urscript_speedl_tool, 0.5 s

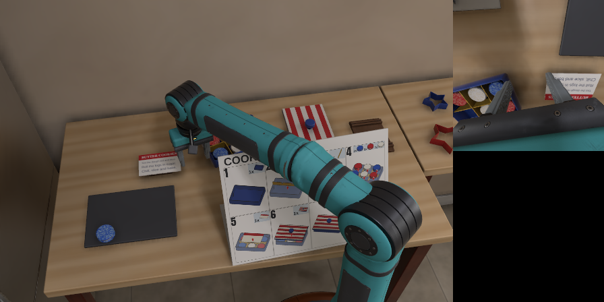R -127 1013 837, 1 100 0, -93 1 -36, 64. Base. Camera 1088, -3 76 65, 100 3 0

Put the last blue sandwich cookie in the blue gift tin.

speedl(in_tool([0.038, 0.179, 0.002, 0.00, 0.00, -1.38]), a=5)
rq_move(107)
set_base([0.000, 0.000, 0.000])
